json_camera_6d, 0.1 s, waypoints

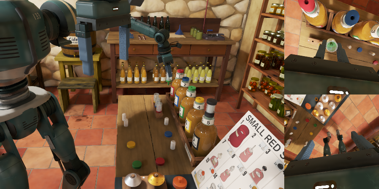R -74 -73 464, -3 89 45, -51 38 -77, 110. L 148 -115 1175, 23 84 48, 14 46 -88, 30. Base. Camera 655, 3 -89 -45
{"right": {"position": [-0.074, -0.073, 0.464], "rotation": [0.861, 0.250, -0.443, -0.508, 0.376, -0.775], "gripper": 0.110}, "left": {"position": [0.148, -0.115, 1.175], "rotation": [0.963, -0.271, 0.007, 0.137, 0.463, -0.876], "gripper": 0.030}, "base": [0.000, 0.000, 0.000]}

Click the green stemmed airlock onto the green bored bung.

{"right": {"position": [-0.074, -0.073, 0.464], "rotation": [0.861, 0.251, -0.443, -0.508, 0.377, -0.775], "gripper": 0.110}, "left": {"position": [0.194, -0.128, 1.093], "rotation": [0.963, -0.271, 0.004, 0.133, 0.461, -0.878], "gripper": 0.021}, "base": [0.000, 0.000, 0.000]}
